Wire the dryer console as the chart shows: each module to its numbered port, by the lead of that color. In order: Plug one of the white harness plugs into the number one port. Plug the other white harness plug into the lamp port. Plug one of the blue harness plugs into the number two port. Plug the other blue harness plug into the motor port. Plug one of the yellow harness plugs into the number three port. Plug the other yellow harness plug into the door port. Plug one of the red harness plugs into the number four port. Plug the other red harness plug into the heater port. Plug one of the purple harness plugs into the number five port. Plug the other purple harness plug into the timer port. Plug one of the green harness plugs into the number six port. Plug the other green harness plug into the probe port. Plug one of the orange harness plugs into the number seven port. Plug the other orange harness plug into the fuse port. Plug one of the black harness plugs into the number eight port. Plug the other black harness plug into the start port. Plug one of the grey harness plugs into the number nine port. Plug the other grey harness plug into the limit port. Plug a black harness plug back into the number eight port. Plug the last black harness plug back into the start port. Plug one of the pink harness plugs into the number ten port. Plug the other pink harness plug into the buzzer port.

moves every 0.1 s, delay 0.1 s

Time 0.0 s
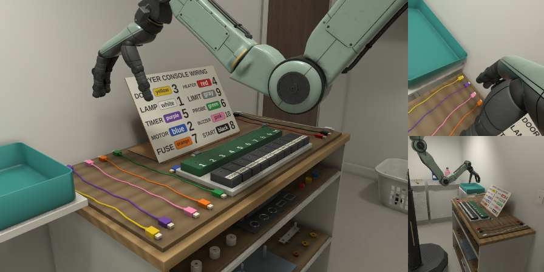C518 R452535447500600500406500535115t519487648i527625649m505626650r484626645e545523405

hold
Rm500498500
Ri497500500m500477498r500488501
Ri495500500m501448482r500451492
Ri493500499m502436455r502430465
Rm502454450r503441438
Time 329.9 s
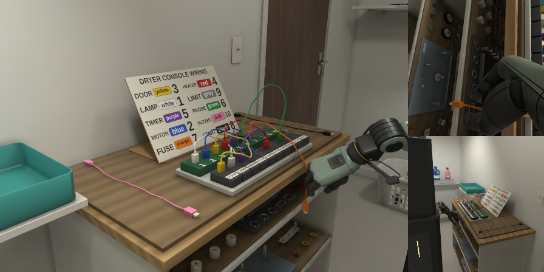C518 R587615475504580560401511491016t520531649i521581651m508552589r487549580e700561461

R489505494509522510500
R490505494510520513500
R491506494511519515500
R493509497512515514500
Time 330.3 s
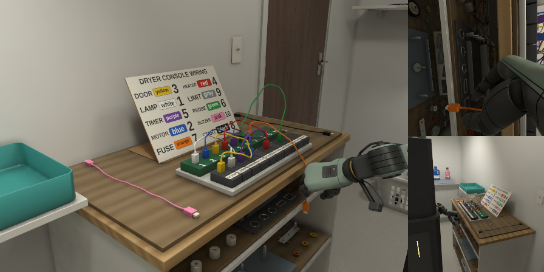C518 R583617473512572568403493524016t520531649i521581651m508552589r487549580e688562459

R494512501511511511500
R497515505507507505500
R500516507504504500500
R501513507502502498500
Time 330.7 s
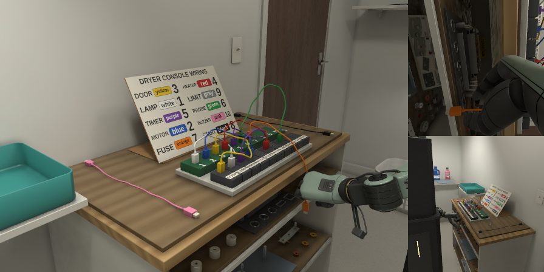C518 R581623474514564576410477536016t520531649i521581651m508552589r487549580e677561454

R501509505501501498500
R500504502
hold
hold
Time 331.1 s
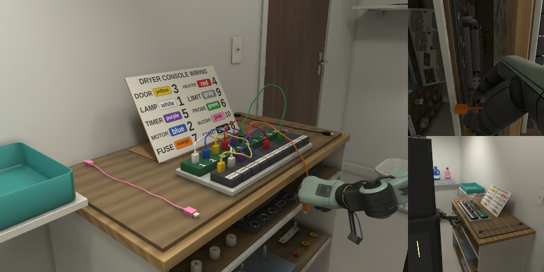C518 R581626476516562577410478537016t520531649i521581651m508552589r487549580e674561453

hold
R500503504
R499506508499501500500
R498508511
R498510513
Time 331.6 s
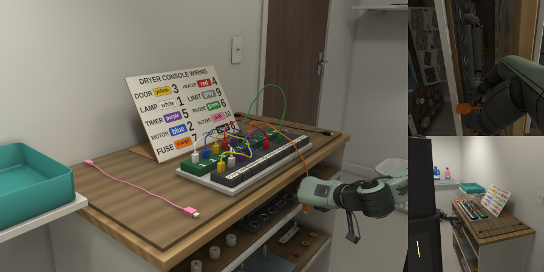C518 R581628478517563576410478538016t520531649i521581651m508552589r487549580e674561454

R501510512
R502508510500500501500
R502506507
R501504505
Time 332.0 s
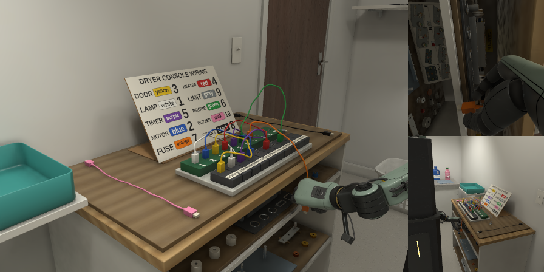C518 R581632483517563576410478539016t520531649i521581651m508552589r487549580e673561454

hold
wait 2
Rt500506500i500495500
Rt500508500i500493500
Ri500493500
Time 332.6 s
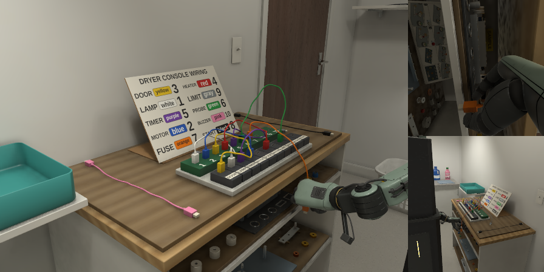C518 R581632484517563576410478538015t520532649i521580651m508552589r487549580e673561454

Rt500506499i501493499
Rt500506499i501493499
Rt500507498i501492498
Rt502520493i503481493m500500497r500500497
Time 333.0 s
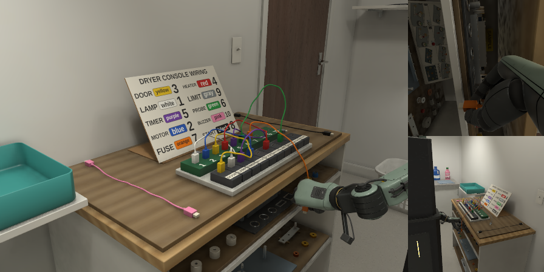C518 R581632484517563576410478538005t520539649i521573651m508552589r487549580e673561454

Rt503531487i505470487m500499496r500500496
Rt504534485i506468485m500500496
Rt504533486i505468485m500500496r500500497
Ri503467484m500500496r500500497
